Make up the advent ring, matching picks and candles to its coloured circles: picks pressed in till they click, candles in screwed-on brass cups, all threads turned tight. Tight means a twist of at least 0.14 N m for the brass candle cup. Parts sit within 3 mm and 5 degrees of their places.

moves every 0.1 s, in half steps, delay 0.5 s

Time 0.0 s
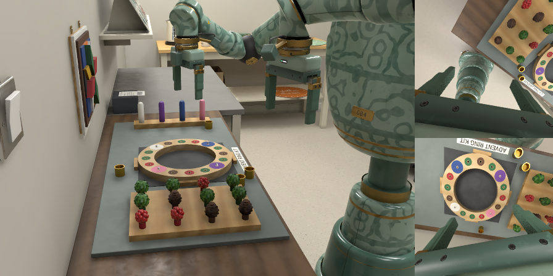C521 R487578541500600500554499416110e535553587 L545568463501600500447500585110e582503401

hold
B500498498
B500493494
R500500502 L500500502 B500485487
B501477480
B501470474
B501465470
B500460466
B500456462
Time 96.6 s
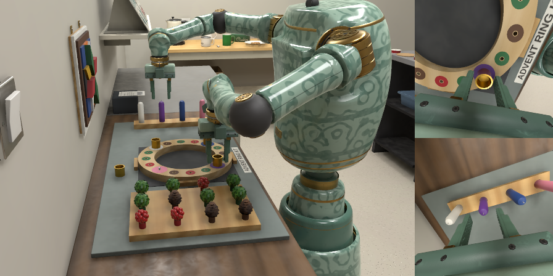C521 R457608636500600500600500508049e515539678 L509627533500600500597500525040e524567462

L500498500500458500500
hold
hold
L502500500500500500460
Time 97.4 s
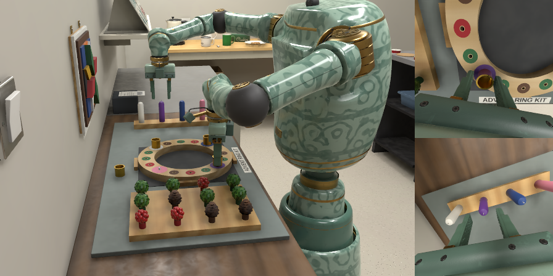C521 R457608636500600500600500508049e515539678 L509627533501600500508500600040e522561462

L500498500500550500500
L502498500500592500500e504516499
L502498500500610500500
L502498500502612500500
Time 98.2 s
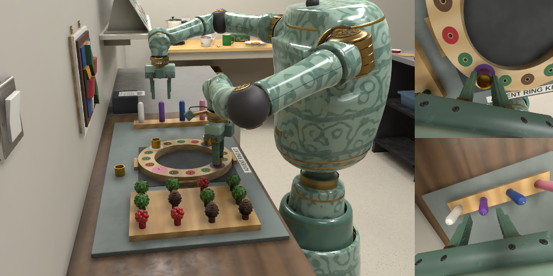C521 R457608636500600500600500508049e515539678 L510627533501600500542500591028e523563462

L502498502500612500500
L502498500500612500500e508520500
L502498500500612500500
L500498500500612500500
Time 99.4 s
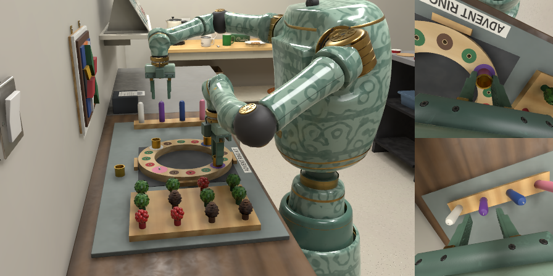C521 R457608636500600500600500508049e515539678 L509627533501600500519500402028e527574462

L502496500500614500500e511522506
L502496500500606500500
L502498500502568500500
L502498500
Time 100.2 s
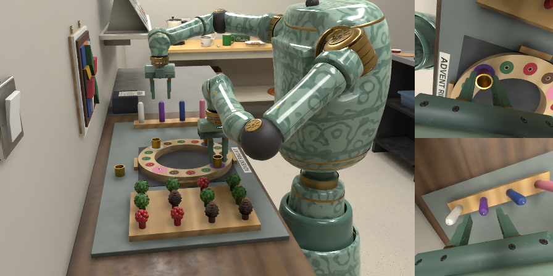C521 R457608636500600500600500508049e515539678 L509627533501600500401501489029e531582464

L502498500500522500500
hold
L500498500500502500500
hold
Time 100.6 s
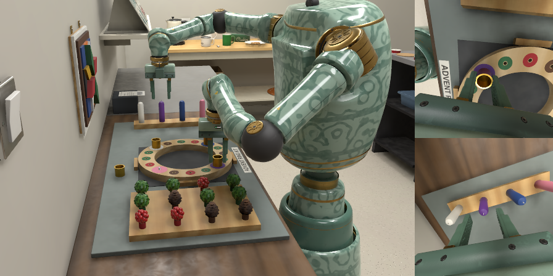C521 R457608636500600500600500508049e515539678 L509627533500600501400500500029e531583464

hold
hold
hold
L502498500500502500520
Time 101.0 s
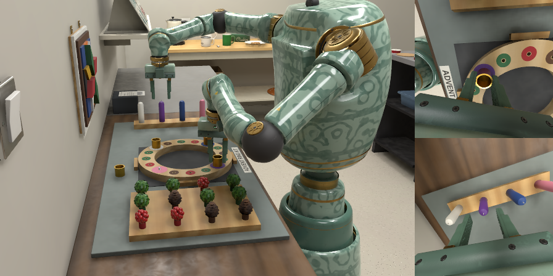C521 R457608636500600500600500508049e515539678 L509627533501600501401500514028e532584464

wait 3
L500486498498486500500
L500462498498458500500
L488454499498428500500
L468466497496404499500
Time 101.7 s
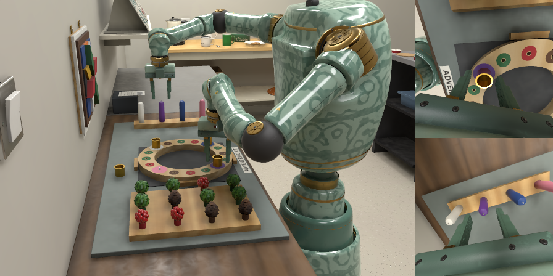C521 R457608636500600500600500508049e515539678 L509627533501600501401500515048e532584464

L450480496496392497500e472458508
L444490496497388495500e477466513
L441494498497388495500e479470514
L441496498496388497500
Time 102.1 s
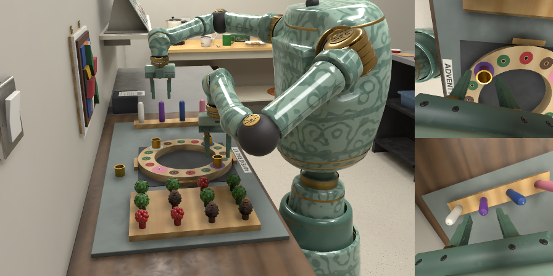C521 R457608636500600500600500508049e515539678 L509622533500600500400500494048e529579464

L441500498499388496500
L441500498499388496500
L441500498501388496500
L441500500501388496500
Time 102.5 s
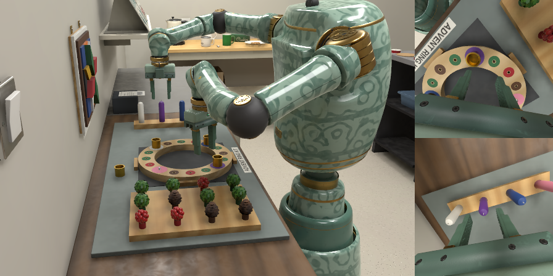C521 R457608636500600500600500508049e515539678 L498618532504600498435502424048e523570465

L439500499501388496500
L439500499503388496500
L439502499504388499500
L437502499504388499500
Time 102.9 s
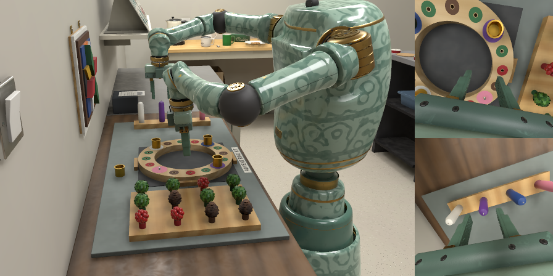C521 R457608636500600500600500508049e515539678 L485618532509600502514501401048e519564468

L437502499504388499500
L437502497504388501500
L435502497504388501500
L435502497504388503500
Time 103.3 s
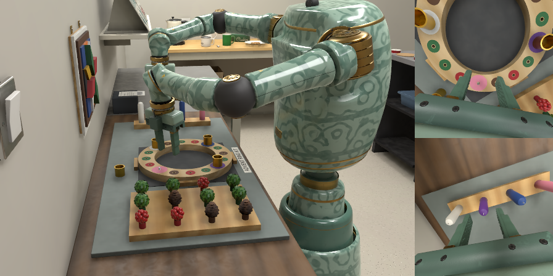C521 R457608636500600500600500508049e515539678 L472619532507599510583499445048e516560472

L438504495504388503500
L438506495503388505500
L440506493501388504500
L444510492499388504500
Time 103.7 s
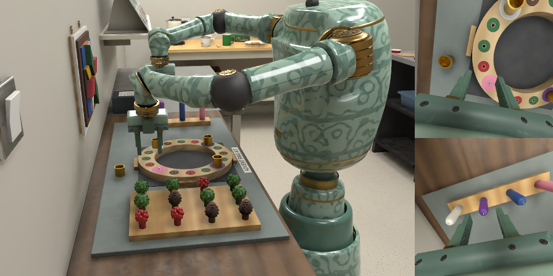C521 R457608636500600500600500508049e515539678 L458620532497599515597499526048e514558475

L460516496499414504500
L482526498499458504500
L498524500
L502512498
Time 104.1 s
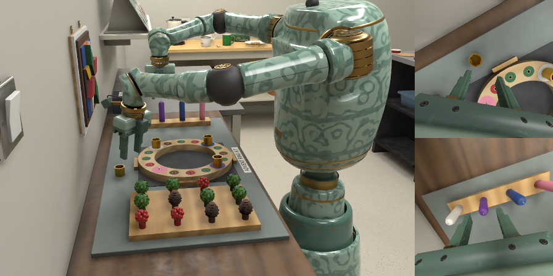C521 R457608636500600500600500508049e515539678 L444621530485598509545499589048e512556483

hold
hold
L500518498500502500500
L499536496500504500500
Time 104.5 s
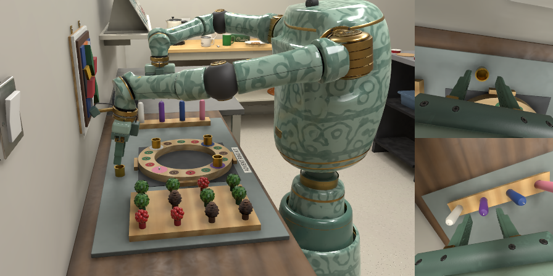C521 R457608636500600500600500508049e515539678 L437625530481598500495499600048e510557496

L500538498
L502528500
L502516500
hold
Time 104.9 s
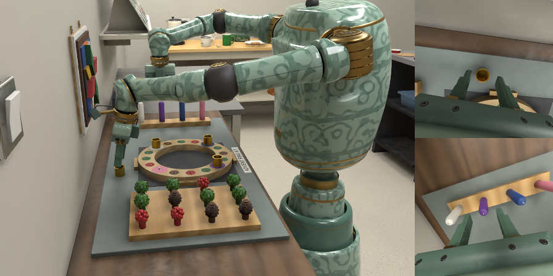C521 R457608636500600500600500508049e515539678 L437626530481598500496499600048e510558496

hold
hold
L500498500498500500460
L500498500498500500460
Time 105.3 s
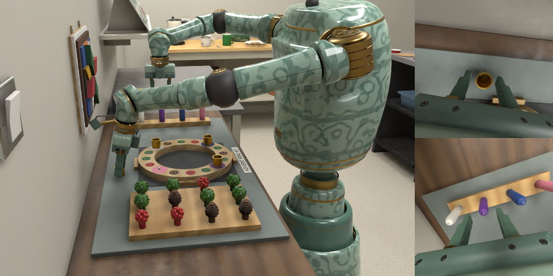C521 R457608636500600500600500508049e515539678 L437634529481598500498499600048e511562498

L502498500500500500460
L502498500500500500490
L500486500500500500490
L500462500500500500490e497474483
L519450498
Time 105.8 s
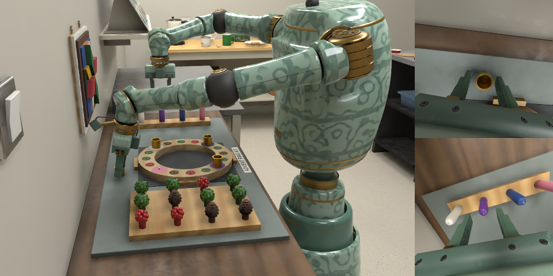C521 R457608636500600500600500508049e515539678 L437634529481598500498500600031e511562499

L552456495500502500500
L577466492
L592470489
L598476490500502498500
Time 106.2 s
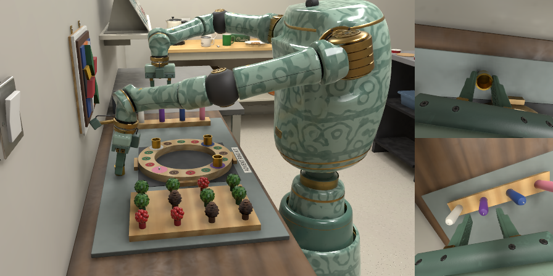C521 R457608636500600500600500508049e515539678 L436632529481598500498500600028e511562499

L596486492e522474433
L579496492
L544514495
L515524499
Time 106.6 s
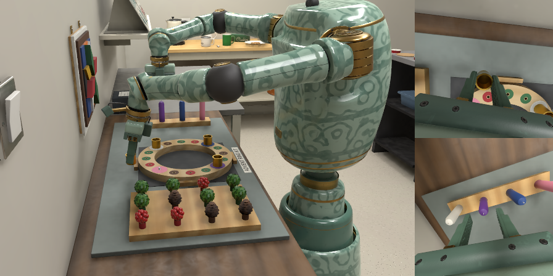C521 R457608636500600500600500508049e515539678 L448623528480598500499500600028e512555483

L502516500
hold
hold
hold
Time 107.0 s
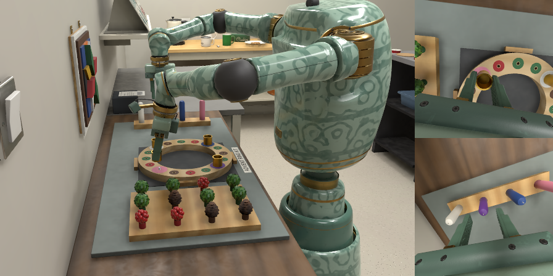C521 R457608636500600500600500508049e515539678 L466621526480598500500500600028e516550468

L500508500500502500500
L502514498500504500500
L502516498
L500514498500510500500
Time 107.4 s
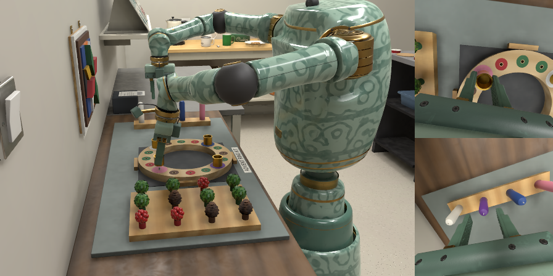C521 R457608636500600500600500508049e515539678 L466624526481598500499500600028e517551468

L502508500500550500500
L502502502500592500500
L502502502500612500500
L502502500502616500500
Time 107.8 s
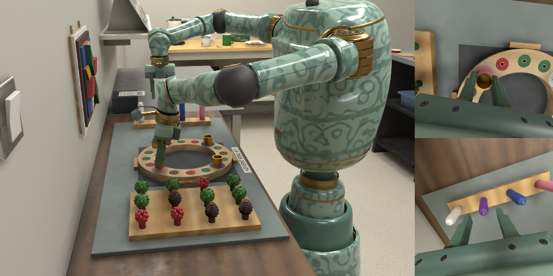C521 R457608636500600500600500508049e515539678 L467626526481598500501500600028e517553468

L504502501500618500500
L504502501500618500500
L504502501500618500500
L504502501502610500500
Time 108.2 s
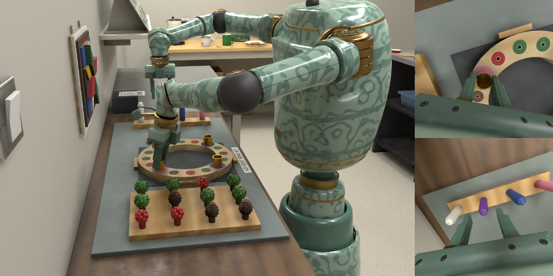C521 R457608636500600500600500508049e515539678 L467627526483598509546500589028e519556465

L502502500502570500500
hold
L502502500500504500500
hold
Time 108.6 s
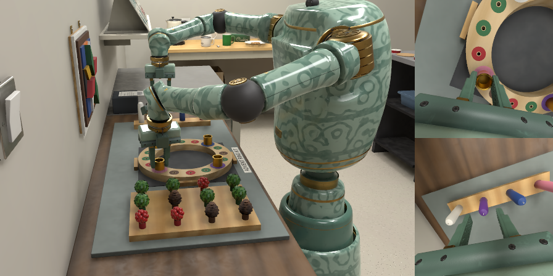C521 R457608636500600500600500508049e515539678 L467627526496598519597499522028e520560464

L502502500500500500512
hold
hold
hold
